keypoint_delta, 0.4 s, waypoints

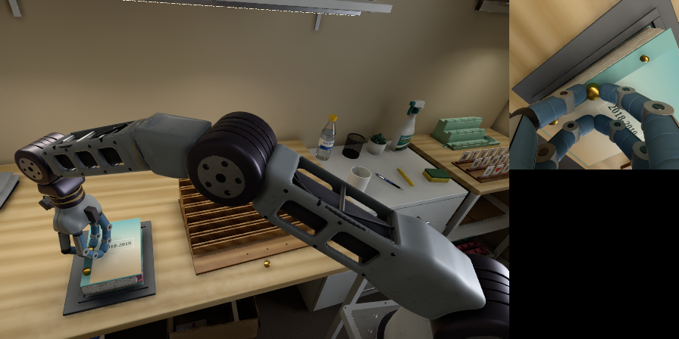R -321 585 441, 13 99 -3, 27 0 96, 10, tips 18 -14 146, 18 12 147, -18 5 146, -18 -6 146. Base. Camera 1458, 6 58 81, 100 -10 0

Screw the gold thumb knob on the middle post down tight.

R501501499498500507498500485t500509497i500485494m500488494r500512495 B500500500
